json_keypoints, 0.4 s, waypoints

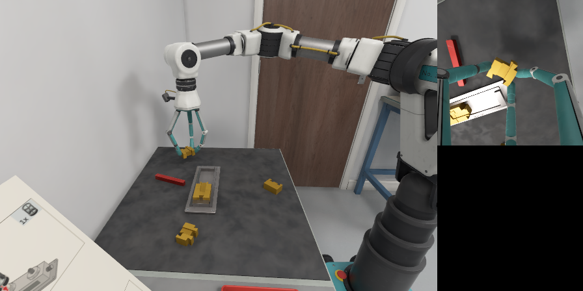R 664 -180 61, 0 0 -100, -83 -56 0, 35, tips 0 -41 200, 12 9 200, -12 9 200. Base. Camera 565 473 408, 1 -89 -46, -100 0 -2
{"arm": {"points": [663.1, -180.3, 181.0, 686.3, -164.6, 61.1, 640.8, -195.6, 60.9], "thumb": [0.0, -41.4, 200.3], "index": [12.2, 9.2, 199.6], "middle": [-11.9, 9.4, 199.8]}, "base": [0.0, 0.0, 0.000]}

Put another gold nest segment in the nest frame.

{"arm": {"points": [612.8, -78.0, 180.5, 632.9, -76.0, 60.5, 592.6, -79.7, 60.5], "thumb": [0.0, -13.9, 194.5], "index": [8.8, -9.4, 195.1], "middle": [-8.2, -9.5, 195.3]}, "base": [0.1, 0.0, 0.000]}
